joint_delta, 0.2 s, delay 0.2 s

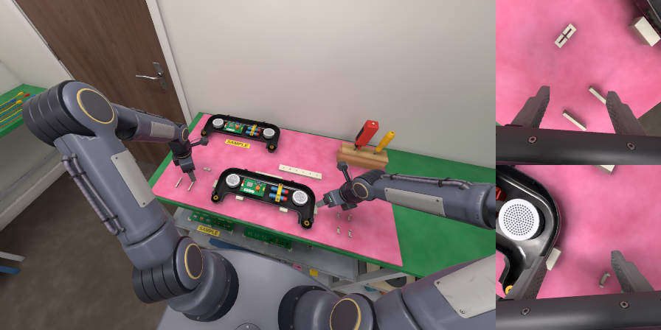R joints 18 28 22 121 -51 27 9, 432 -179 82, 23 16 -96, 55 -83 0, 79. L joints 27 28 2 104 -29 43 -56, 417 384 64, 0 0 -100, -78 -62 0, 69. Torso joints 530. Base. Camera 44 22 716, 58 17 -80, 29 -96 0

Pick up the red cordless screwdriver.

R697499566423570475341500 L500500500500499500501500 B500500500
